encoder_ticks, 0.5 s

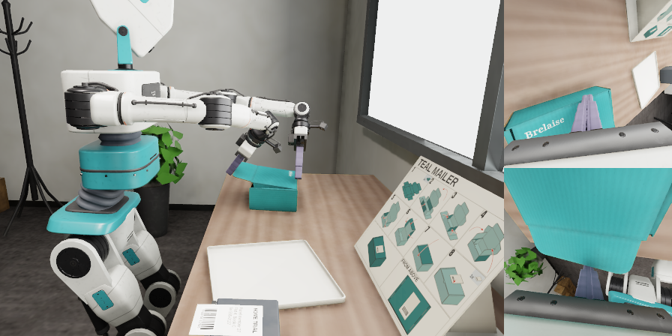R joints 88 -6 -102 58 136 -72 67, 373 176 892, -50 41 -76, -32 -90 -28, 0. L joints 84 19 -89 31 120 -84 1, 623 146 884, -8 -52 -85, -11 -84 53, 0. Torso joints 337. Base. Camera 449 -1127 1249, 0 97 -26, 100 0 1
3050,1975,882,2707,3597,1224,2815,0,3006,2267,1033,2404,3417,1094,2060,0,337,0,0,2048

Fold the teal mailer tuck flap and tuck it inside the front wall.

2994,1948,881,2622,3612,1189,2779,0,2994,2288,1037,2440,3414,1104,2065,5,336,0,0,2048
